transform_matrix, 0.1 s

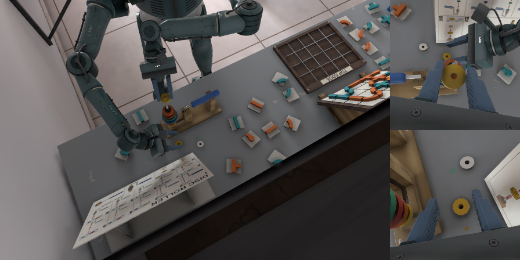R 591 -101 55, -7 70 -71, 100 9 -1, 48. L 486 -103 225, 70 -1 -71, -1 -100 1, 32. Base. Camera 897 -70 981, -34 5 -94, 21 98 -2
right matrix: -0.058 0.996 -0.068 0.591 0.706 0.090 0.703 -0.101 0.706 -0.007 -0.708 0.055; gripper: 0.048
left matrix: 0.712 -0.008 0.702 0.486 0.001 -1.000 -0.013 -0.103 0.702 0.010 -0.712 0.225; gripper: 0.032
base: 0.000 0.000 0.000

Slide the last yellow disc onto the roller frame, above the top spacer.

right matrix: -0.058 0.996 -0.069 0.592 0.706 0.090 0.703 -0.101 0.706 -0.008 -0.708 0.055
left matrix: 0.712 -0.010 0.702 0.504 0.001 -1.000 -0.015 -0.104 0.702 0.011 -0.712 0.224; gripper: 0.022
